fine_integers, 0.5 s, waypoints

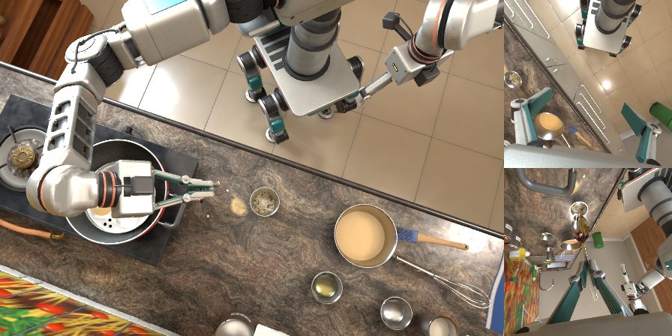R 454 -551 343, 27 76 -59, -94 34 0, 8. L 414 -65 290, 0 0 -100, 0 100 0, 144. Camera 588 -495 1068, -18 7 -98, 43 90 -1
45449,-55055,34345,-13135,18703,6675,784,41392,-6511,29002,-47,31413,-23,14400

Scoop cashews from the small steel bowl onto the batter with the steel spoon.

47091,-47640,28766,-17299,15861,8997,643,41401,-6516,28995,-36,31422,-36,14400
